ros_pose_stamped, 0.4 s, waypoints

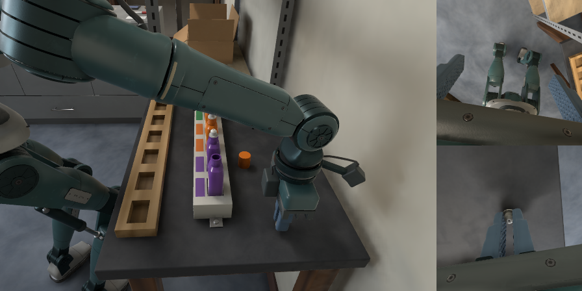R 126 -722 22, 0 0 -100, -82 -57 0, 11. L 398 124 439, 0 0 -100, 0 -100 0, 110. Base. Camera -197 -791 420, 67 44 -60, 56 -83 3
right_pose: {position: {x: 0.1261, y: -0.7222, z: 0.0222}, orientation: {x: -0.887, y: 0.462, z: 0.001, w: 0.001}}
right_gripper: {position: 0.0105}
left_pose: {position: {x: 0.3980, y: 0.1237, z: 0.4392}, orientation: {x: 1.000, y: 0.001, z: 0.000, w: 0.000}}
left_gripper: {position: 0.1100}
base: {forward: 0.0000, left: 0.0000, turn_left: 0.000}

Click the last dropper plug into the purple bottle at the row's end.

right_pose: {position: {x: 0.1255, y: -0.7159, z: 0.0619}, orientation: {x: -0.889, y: 0.458, z: 0.002, w: 0.001}}
right_gripper: {position: 0.0065}
left_pose: {position: {x: 0.3978, y: 0.1238, z: 0.4392}, orientation: {x: 1.000, y: 0.001, z: 0.000, w: 0.000}}
base: {forward: -0.0001, left: 0.0003, turn_left: 0.000}
